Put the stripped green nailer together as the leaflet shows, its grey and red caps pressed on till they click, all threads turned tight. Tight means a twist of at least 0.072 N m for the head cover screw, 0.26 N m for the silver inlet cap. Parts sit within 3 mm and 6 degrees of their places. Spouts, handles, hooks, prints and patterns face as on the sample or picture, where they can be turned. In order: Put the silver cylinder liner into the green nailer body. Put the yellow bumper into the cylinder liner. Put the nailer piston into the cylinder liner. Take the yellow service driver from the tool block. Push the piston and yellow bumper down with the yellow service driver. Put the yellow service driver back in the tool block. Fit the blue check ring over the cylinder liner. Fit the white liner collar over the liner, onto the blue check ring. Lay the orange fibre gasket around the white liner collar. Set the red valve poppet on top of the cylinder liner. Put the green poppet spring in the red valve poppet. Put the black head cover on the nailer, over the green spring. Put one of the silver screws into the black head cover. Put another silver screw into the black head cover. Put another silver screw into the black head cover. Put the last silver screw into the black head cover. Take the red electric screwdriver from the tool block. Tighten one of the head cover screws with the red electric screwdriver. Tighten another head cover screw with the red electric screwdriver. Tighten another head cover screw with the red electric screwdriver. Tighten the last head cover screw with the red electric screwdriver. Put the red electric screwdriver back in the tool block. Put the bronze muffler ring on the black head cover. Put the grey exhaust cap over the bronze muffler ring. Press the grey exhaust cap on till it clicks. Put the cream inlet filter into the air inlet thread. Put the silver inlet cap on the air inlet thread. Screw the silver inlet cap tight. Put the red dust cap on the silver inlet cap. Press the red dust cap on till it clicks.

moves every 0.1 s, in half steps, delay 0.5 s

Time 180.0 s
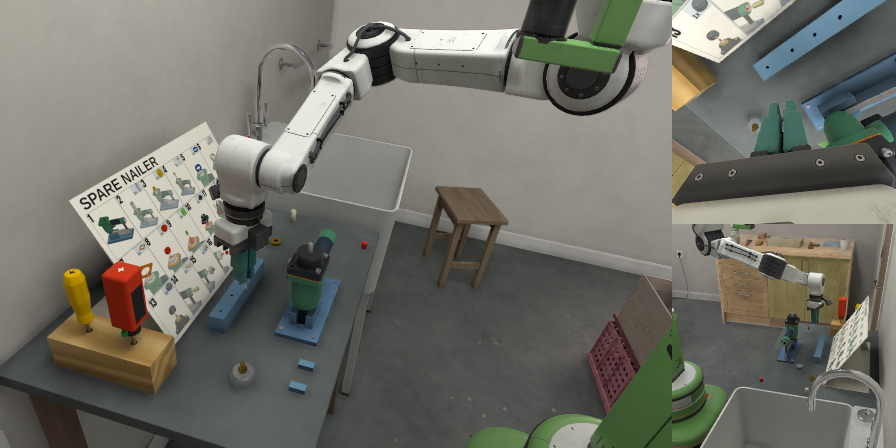C531 R472629408499600499556501583008e524534467

R533472501500464500500
R530476502500464500500
R529478501500464500500
R531484500500464500500e511476510
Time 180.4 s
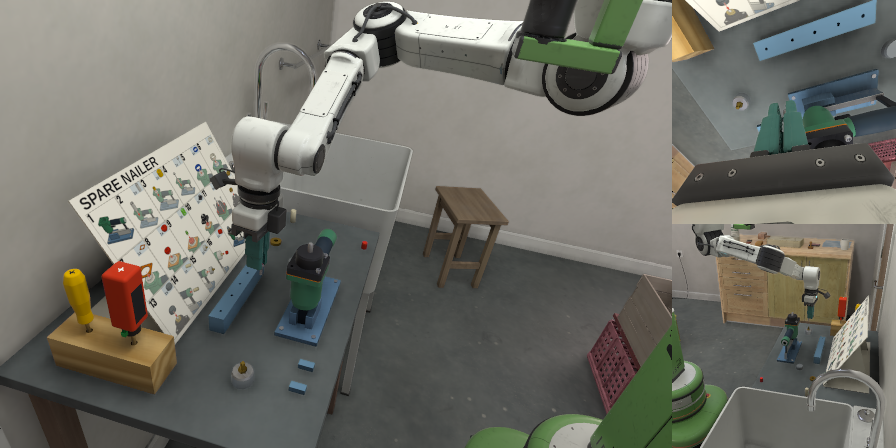C531 R479621408499600500531501595008e526526471

R530490502500468500500e511480510
R521506502501480498500e504498505
R509520500501490498500e499510502
R503518499e496508498
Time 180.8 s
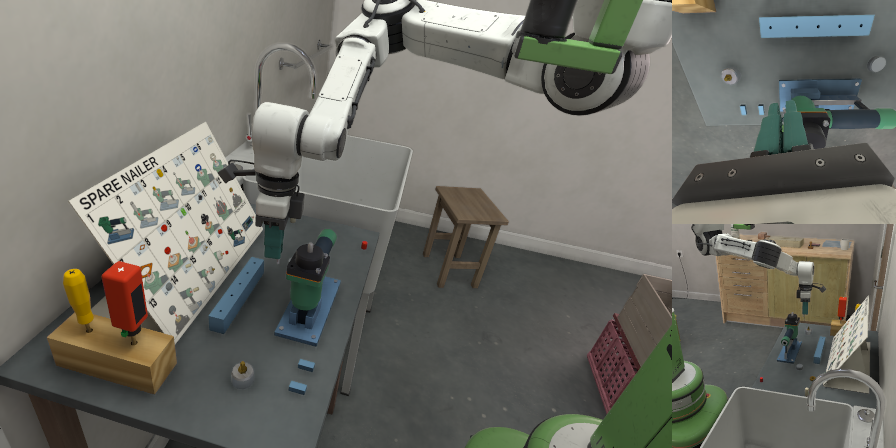C531 R485616409500600500508500600008e529520474

R500506500
hold
hold
hold
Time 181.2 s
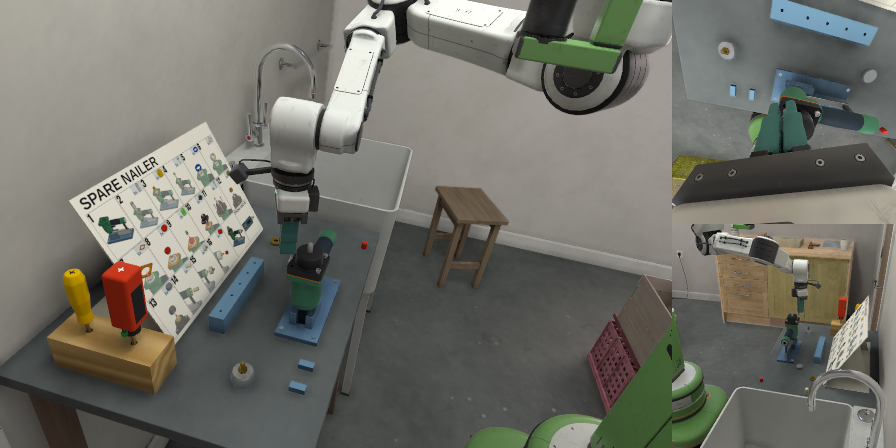C531 R492613409500600500483500599008e531517476

hold
R498502499499500502500
R498504499
R500508500
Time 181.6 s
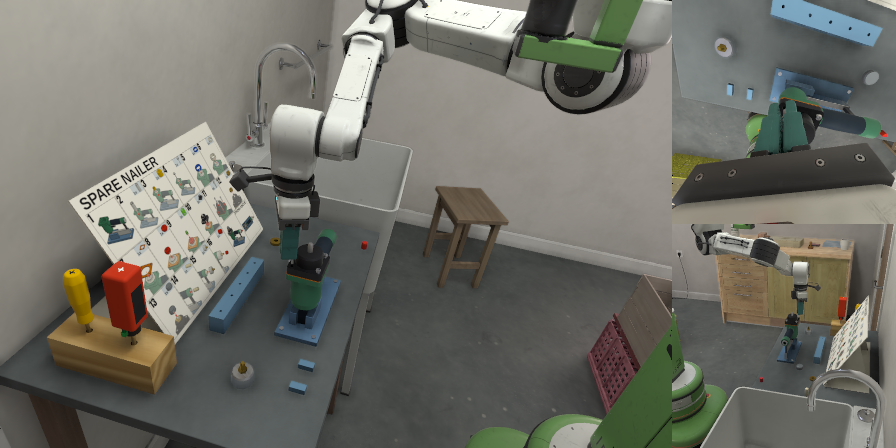C531 R492616409500600500481500598008e531518475

R500510500
R500512500
R500512500
R500510500
R500510500
R500512500
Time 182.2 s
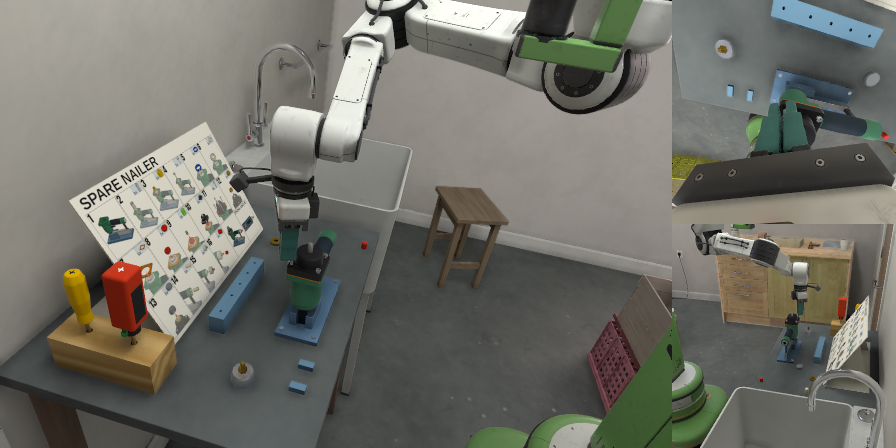C531 R491617409499600500481500598008e531519475

R503512499
hold
R500500500
hold
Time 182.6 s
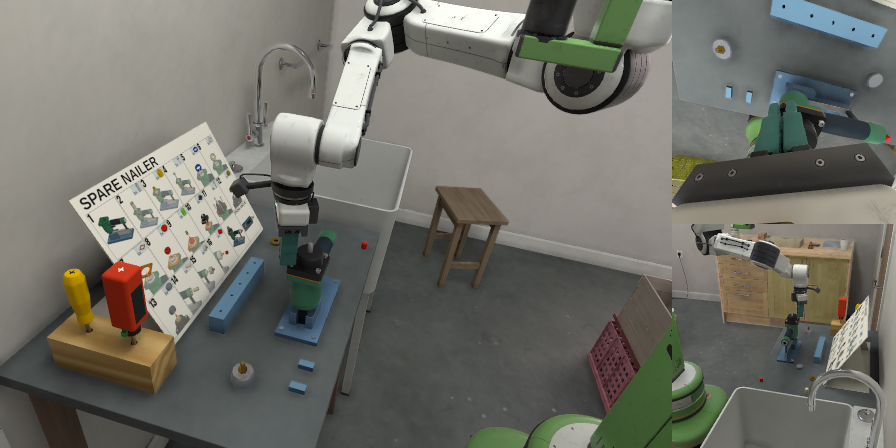C531 R491619409499600500481500598008e530521475

hold
hold
hold
hold
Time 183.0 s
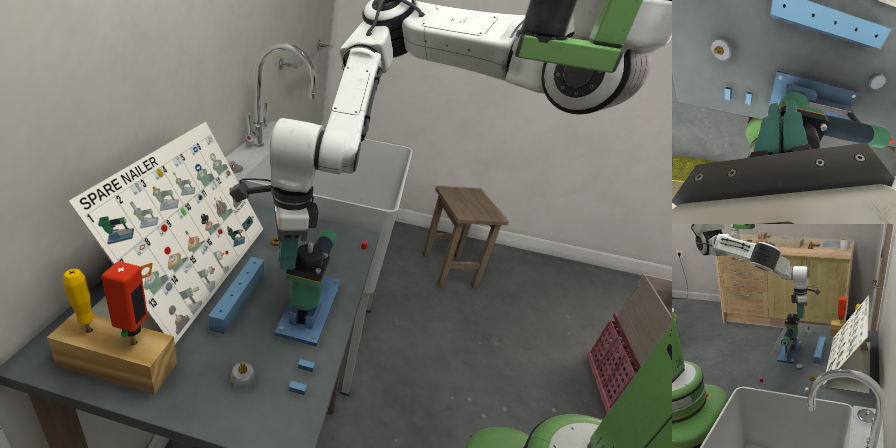C531 R491621409499600500482500598008e530523475

R502500501500500500510
R502500501500500500508
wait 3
R500498500
hold
hold
R500498500
R500490500
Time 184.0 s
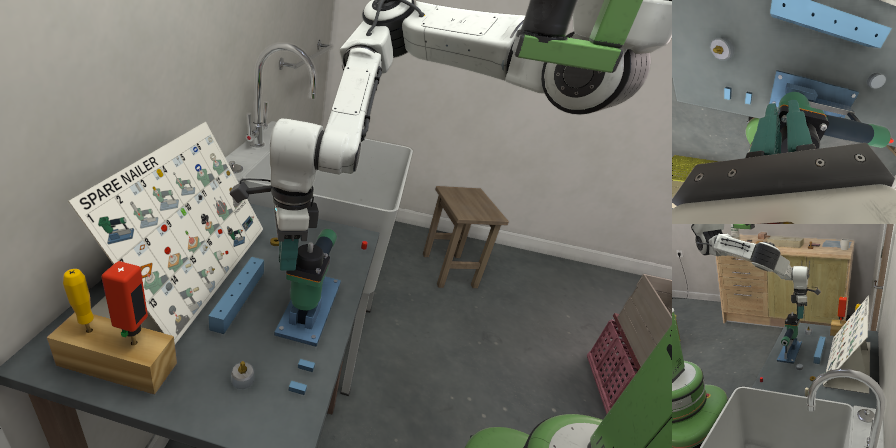C531 R492621409499600500482500598016e530523475

R496480498500500500540
R479468489500504500540
R456460477500508500540
R432460465500514500540
R420462459500518500540
R413466455500520500538
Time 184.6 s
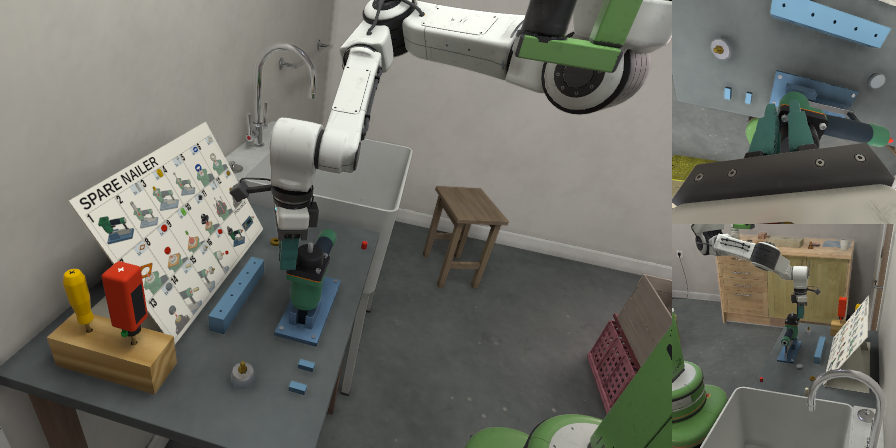C531 R491620409499600500481500598016e530522475

R411470454500518500500e453496433
R411472454500516500500e455498430
R413470455500516500500e459496427
R413470455500516500500
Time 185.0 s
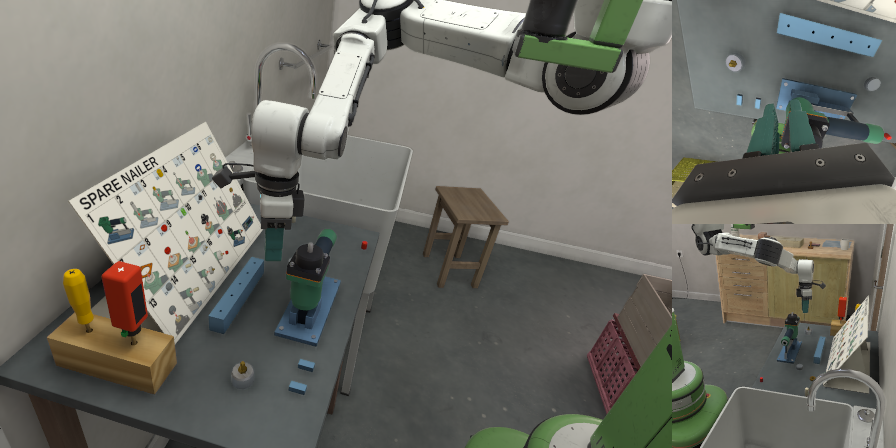C531 R483613405499600500487500599023e526519471

R410470456502516501500
R411472454502518501500
R413476455500518500500
R416482457499518502500e472516398
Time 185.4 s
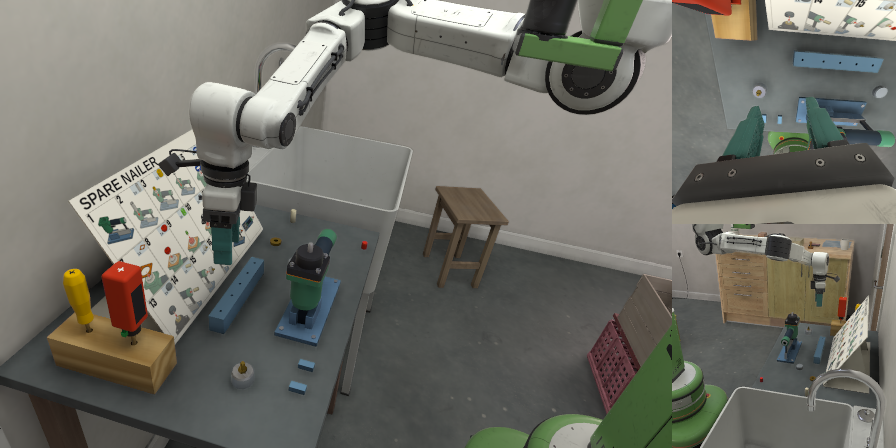C531 R464607396500600500500500600059e517518457

R424492463501516503500
R451510477501510503500
R480524492
R495518502
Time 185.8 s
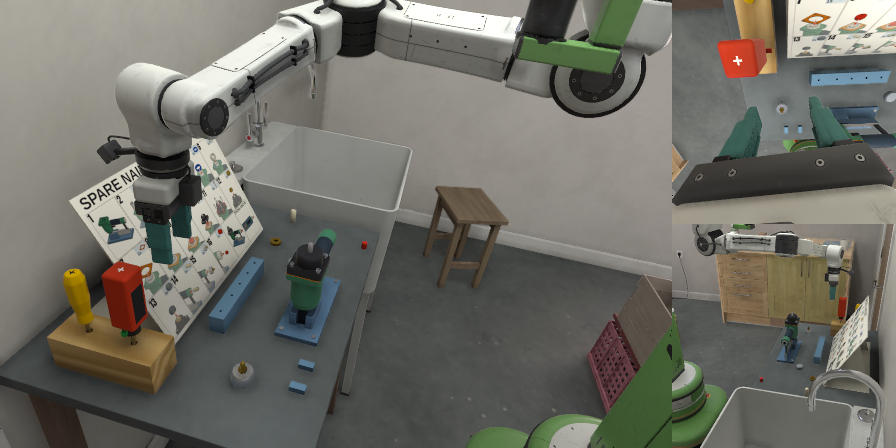C531 R448601387500600500511500599061e509520440

hold
R500500500500500500500
hold
R502500501
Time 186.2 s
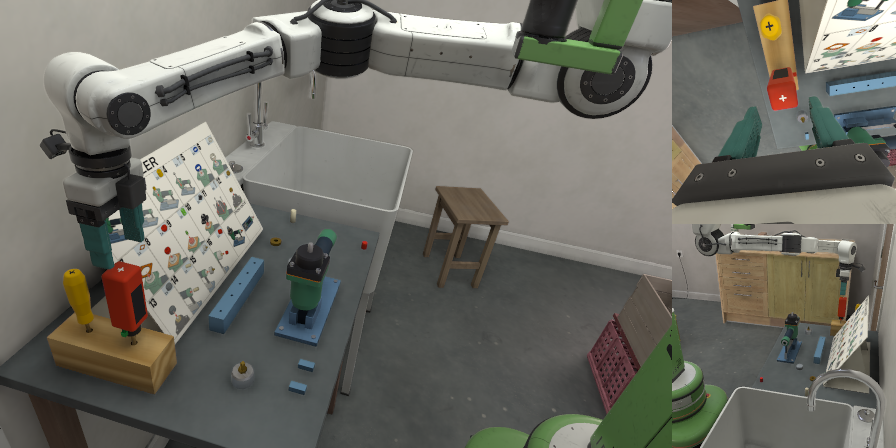C531 R431599378501600500523500597061e505524420

R502506501
R504520502
R504538502e503518499
R504552502e502524492
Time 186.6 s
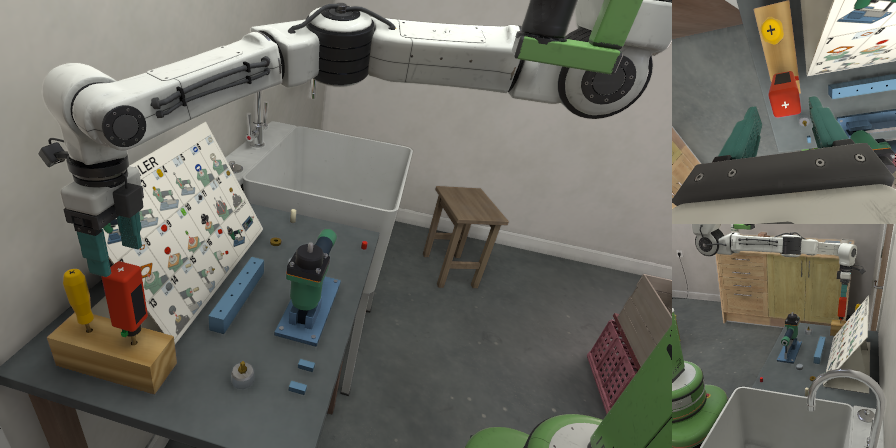C531 R431602378500600500523500597061e505526419

R502560501e504534488
R500562500e503540481
R500554500e503534481
R500540500
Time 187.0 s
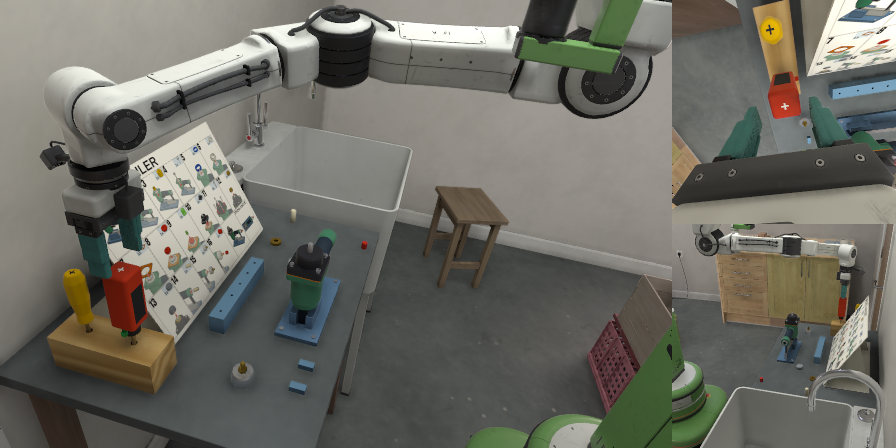C531 R431604378500600500523500597061e505527419

R500524500
R501512498
hold
hold
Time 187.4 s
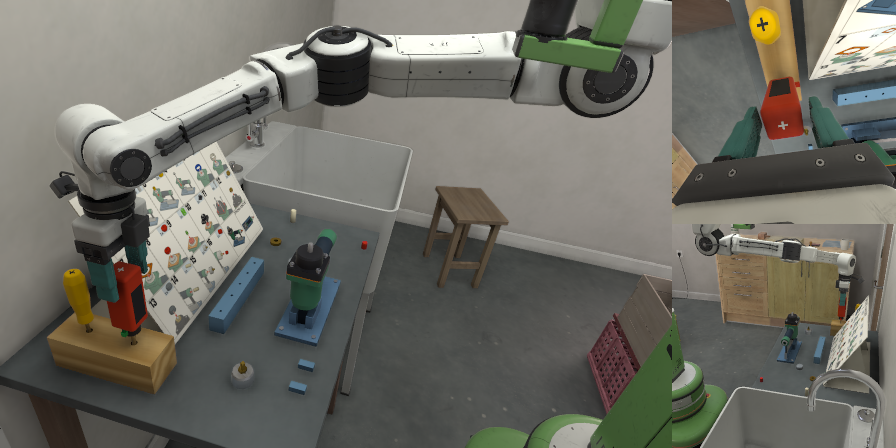C531 R431616379500600500523500597061e505534416

R502498501500500500469
hold
R499498502
hold
